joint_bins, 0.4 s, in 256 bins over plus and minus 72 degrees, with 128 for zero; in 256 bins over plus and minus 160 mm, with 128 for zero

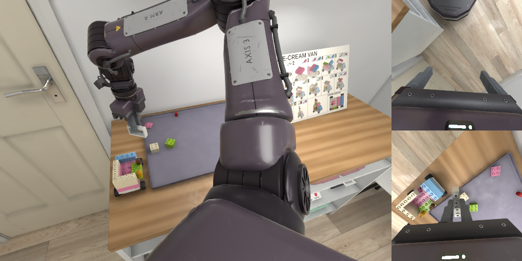R joints -30 133 20 100 -65 32 -65, 477 -387 139, 0 0 -100, 20 -98 0, 14. L joints 121 21 -115 93 -76 28 159, 504 90 140, 0 0 -100, 0 100 0, 110. Torso joints 629. Base. Head -63 43. Camera 93 -75 545, 33 -65 -69, -89 -45 0

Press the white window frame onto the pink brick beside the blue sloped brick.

130 134 133 138 131 130 116 1 128 128 128 128 128 128 128 255 128 128 128 128 128 128
